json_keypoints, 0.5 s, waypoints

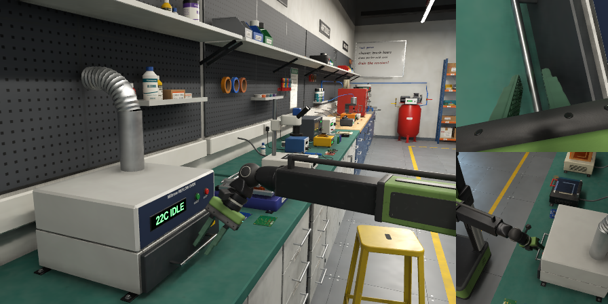R 100 864 11, -38 44 -81, 0 88 48, 32. Camera -769 387 481, 90 41 -18, 41 -91 0
{"arm": {"points": [146.0, 811.5, 108.6, 100.4, 841.5, -1.4, 100.4, 887.2, 23.4]}}

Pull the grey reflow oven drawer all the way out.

{"arm": {"points": [146.1, 811.3, 108.4, 100.3, 855.6, 6.2, 100.3, 873.1, 15.8]}}
